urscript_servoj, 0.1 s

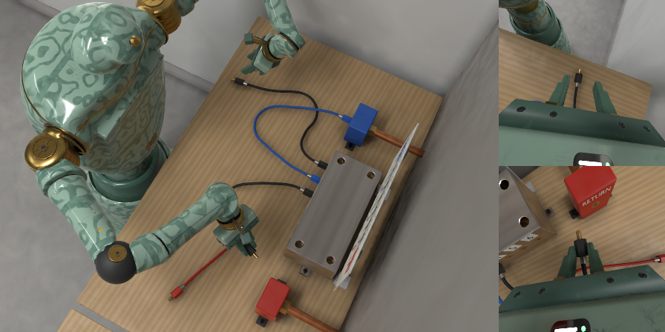R joints 106 32 -109 106 -145 91 70, 562 -161 943, 46 -15 -88, -30 -95 1, 21. L joints 108 74 -111 118 -111 123 -172, 297 343 950, -54 -7 -84, -12 99 0, 44. Torso joints 298. Base. Camera 708 -504 2415, -16 35 -92, 88 47 2
servoj([1.8546, 0.5607, -1.8990, 1.8430, -2.5259, 1.5917, 1.2289]) # right
rq_move(206) # right
servoj([1.8859, 1.2893, -1.9312, 2.0678, -1.9316, 2.1554, -2.9991]) # left
rq_move(153) # left
set_torso([0.298])
set_base([0.000, 0.000, 0.0000])

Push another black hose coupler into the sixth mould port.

servoj([1.8041, 0.4563, -1.8767, 1.7786, -2.5243, 1.5175, 1.1641]) # right
rq_move(229) # right
